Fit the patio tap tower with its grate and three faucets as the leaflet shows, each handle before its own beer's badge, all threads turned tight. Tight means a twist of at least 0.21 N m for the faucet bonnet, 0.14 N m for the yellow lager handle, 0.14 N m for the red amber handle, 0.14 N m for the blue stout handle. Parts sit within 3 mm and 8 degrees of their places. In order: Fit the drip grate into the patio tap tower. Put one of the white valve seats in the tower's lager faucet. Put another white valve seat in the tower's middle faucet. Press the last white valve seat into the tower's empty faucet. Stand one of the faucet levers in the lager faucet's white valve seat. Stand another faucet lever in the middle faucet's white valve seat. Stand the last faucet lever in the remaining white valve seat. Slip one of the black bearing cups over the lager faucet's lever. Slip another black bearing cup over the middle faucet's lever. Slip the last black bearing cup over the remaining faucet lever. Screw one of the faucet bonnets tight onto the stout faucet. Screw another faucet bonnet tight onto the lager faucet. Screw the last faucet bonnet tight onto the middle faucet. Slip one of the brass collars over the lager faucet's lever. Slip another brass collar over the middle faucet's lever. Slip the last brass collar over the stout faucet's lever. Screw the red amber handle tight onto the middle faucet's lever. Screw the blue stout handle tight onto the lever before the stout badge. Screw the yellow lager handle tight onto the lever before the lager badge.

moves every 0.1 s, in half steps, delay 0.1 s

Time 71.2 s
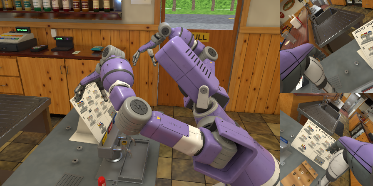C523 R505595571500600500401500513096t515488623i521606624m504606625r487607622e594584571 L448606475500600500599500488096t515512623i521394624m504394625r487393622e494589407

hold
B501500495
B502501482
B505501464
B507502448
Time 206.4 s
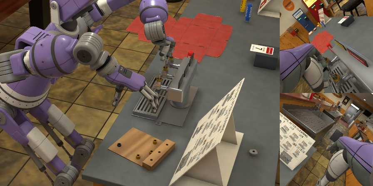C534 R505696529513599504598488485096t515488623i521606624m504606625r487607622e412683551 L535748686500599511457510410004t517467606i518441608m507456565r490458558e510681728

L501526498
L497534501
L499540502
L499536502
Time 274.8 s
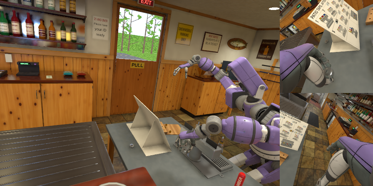C518 R603568617488599494401488495096t515488623i521606624m504606625r487607622e699555614 L572634425500600500585499448024t516475624i524437626m506436625r489457556e660578384

hold
B500497505
B500492514
B500485524
Lt501480495i498512496 B500479533
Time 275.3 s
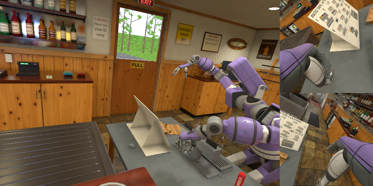C518 R602568616488599494401488493096t515488623i521606624m504606625r487607622e697555615 L573635423501600500586499449024t516475624i524437626m506436625r489457556e662578384

B500474542
B500470550
B500467555
B500464560
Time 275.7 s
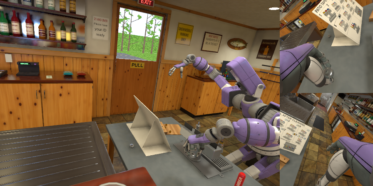C518 R589568612489599492402488482096t515488623i521606624m504606625r487607622e685555621 L583634417500600500591499459024t516475624i524437626m506436625r489457556e675578387

B501462564
B501462563
B501463561
B501464559
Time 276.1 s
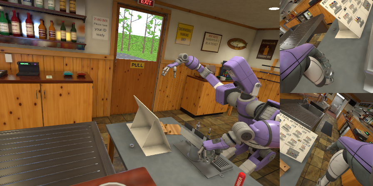C518 R571568601490599490407488465096t515488623i521606624m504606625r487607622e663555627 L599634409500600500597500476024t516475624i524437626m506436625r489457556e695578395

B501466556
B500470549
B500476541
B500480534
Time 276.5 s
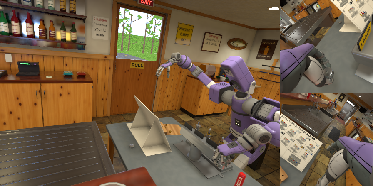C518 R557569590492599489414488451096t515488623i521606624m504606625r487607622e644555629 L614634404500600500600500492024t516475624i524437626m506436625r489457556e711578406

B500486524
L500500500 B500492513
hold
hold
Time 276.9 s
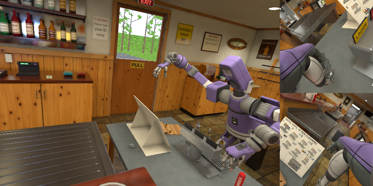C518 R551569583493599488418488445096t515488623i521606624m504606625r487607622e634555629 L622634402501600500600499499024t516475624i524437626m506436625r489457556e719578411

hold
hold
hold
hold
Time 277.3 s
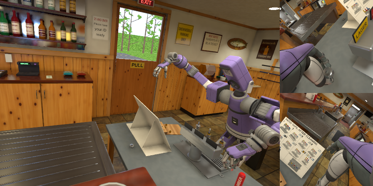C518 R551568583493599488418488445096t515488623i521606624m504606625r487607622e634555629 L622634402501600500600499499024t516475624i524437626m506436625r489457556e719578411

hold
L504482512500492500500
L508462528500480500500
L515444553500462500500e522484502
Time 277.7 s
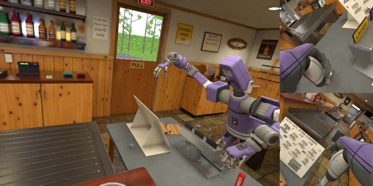C518 R551569583493599488418488445096t515488623i521606624m504606625r487607622e634555629 L622634402501600500600499501024t516475624i524437626m506436625r489457556e719578411

L520440577501444497500e519492501
L523440592501432497500
L525446595502426499500e482476505
L525450600500424500500e457466509
